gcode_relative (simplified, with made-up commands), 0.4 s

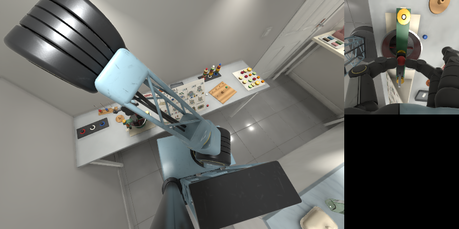R 448 381 192, 0 -1 -100, 98 19 0, 15, tips 0 -21 158, 30 103 172, 0 17 159, -30 104 172. Base. Camera 1 189 983, 44 -10 -89, -22 -97 0

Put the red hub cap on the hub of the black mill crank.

G91 G1 X-0.4 Y0.0 Z-2.4 A0.0 B0.0 C0.0 S0.1
